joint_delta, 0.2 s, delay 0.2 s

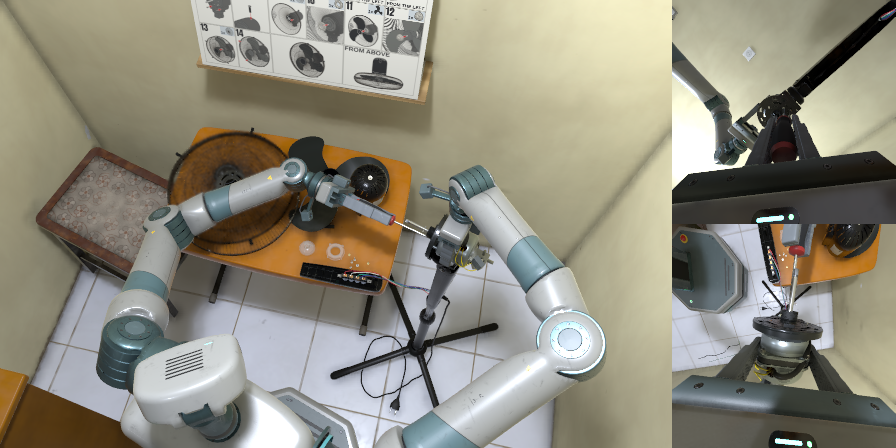R joints 113 32 -110 93 -72 83 -32, 640 -181 984, 0 -2 -100, 100 -2 0, 81. L joints 49 33 -53 89 -40 48 -24, 639 -12 952, 1 -100 3, 56 -2 -83, 30. Torso joints 627. Base. Camera 37 -262 2259, 36 24 -90, 50 -87 -3

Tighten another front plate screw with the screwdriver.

R500501500501500498500490 L577537366502643450980490 B500500500
